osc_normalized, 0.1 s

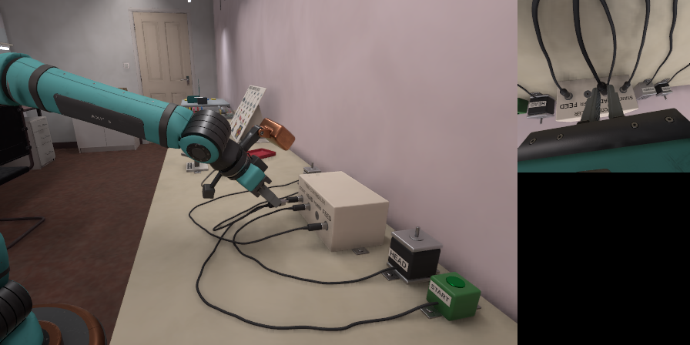R 773 -212 86, 67 9 -74, -14 99 -1, 14. Camera 544 -815 369, 29 90 -32, 95 -31 -1

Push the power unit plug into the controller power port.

[0.049, -0.043, -0.040, 0.009, -0.010, -0.084, 1.00]
